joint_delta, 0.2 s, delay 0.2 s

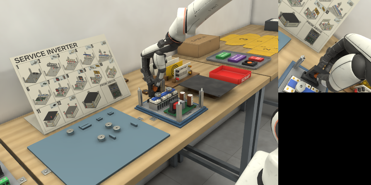R joints 25 8 113 25 27 -50, 627 -189 92, 6 -1 -100, 99 -11 6, 9, tips 21 50 176, 34 80 178, 9 81 177, -15 60 80, -31 59 72. Torso joints 445. Base. Camera 9 607 512, 60 -68 -42, -77 -63 -7

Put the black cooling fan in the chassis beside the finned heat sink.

R498499502499497504491t502524491i497488496m499489495r500500500l501500500 B500500500
